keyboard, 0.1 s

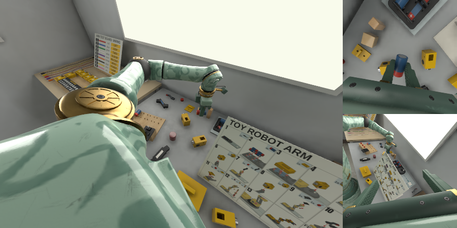R 444 14 -104, -20 53 82, 78 -42 46, 110. L 161 442 433, 0 100 -1, -11 -1 -99, 25. Base. Head 62 47. Camera 571, 0 73 69, 100 0 0

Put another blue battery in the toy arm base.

L> d17 f3 s3 e4 x25
